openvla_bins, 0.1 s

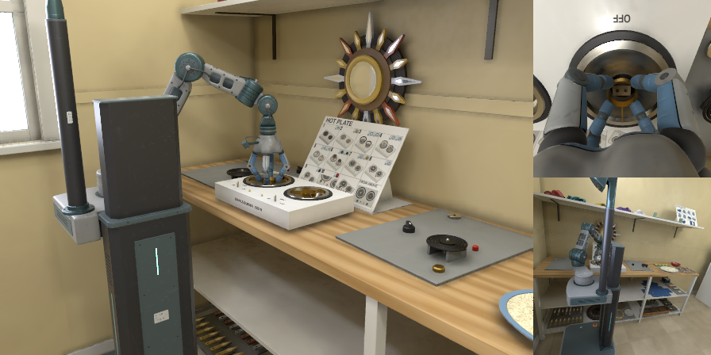R 7 1 1712, 2 97 25, 15 -25 96, 47, tips 0 -32 155, 32 0 156, 0 34 156, -33 0 156. Base. Camera 505, -2 -97 -25

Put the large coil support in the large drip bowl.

128 129 128 128 128 128 53 128 121 130 140 127 133 129 142 133 114 127 134 128 128 128
